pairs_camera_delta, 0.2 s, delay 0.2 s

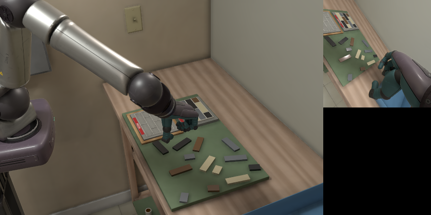R 44 76 1068, 7 83 56, 68 -44 58, 21, tips 16 21 106, 17 70 107, 6 43 74, -10 40 66, -21 39 60. Base. Camera 969, -7 -83 -56

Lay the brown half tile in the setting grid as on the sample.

position x=+64 y=-23 z=+32 rotation rx=-1.1 ry=-16.5 rz=-11.3 grip=-1 thumb thumb_x=+0 thumb_y=+2 thumb_z=+0 index index_x=+0 index_y=+1 index_z=+1 middle middle_x=+0 middle_y=+0 middle_z=+0 ring ring_x=+0 ring_y=+0 ring_z=+0 little little_x=+1 little_y=+0 little_z=+0 | base forward=+0 left=+0 turn_left=+0.0
